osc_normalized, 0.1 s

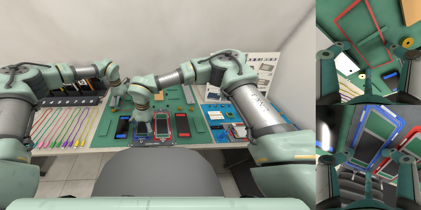R 383 69 37, -8 3 -100, -1 -100 -2, 74, tips 0 -46 146, 38 22 147, -40 23 147. L 575 217 17, 0 -7 -100, 2 -100 7, 94, tips 0 55 146, 48 -27 147, -47 -28 146. Base. Head 0 48. Camera 105 2 517, 67 0 -75, 0 -100 0

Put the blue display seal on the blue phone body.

[0.000, 0.000, 0.000, 0.000, 0.000, 0.000, -0.25, 0.000, 0.000, 0.000, 0.000, 0.000, 0.000, 0.000, 0.000, 0.000, 0.000, 0.000, 0.000, 0.000, 0.000, 0.000, -0.31, 0.000, 0.000, 0.000, 0.000, 0.000, 0.000, 0.000, 0.000, 0.000, 0.000, 0.000, 0.000, 0.000, 0.000]
